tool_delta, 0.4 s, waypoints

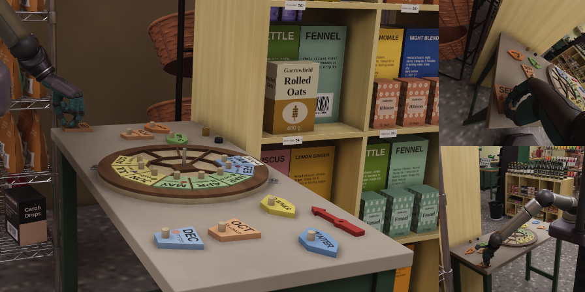R -395 412 1712, 0 100 0, 100 0 2, 7, tips 15 34 124, 24 56 125, 6 56 125, -10 40 66, -21 39 60. Base. Camera 437, 1 26 97, 100 -5 0

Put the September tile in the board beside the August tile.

R490509465500500491493t501508498i499496499m500497499r500500495l502500495 B500500500
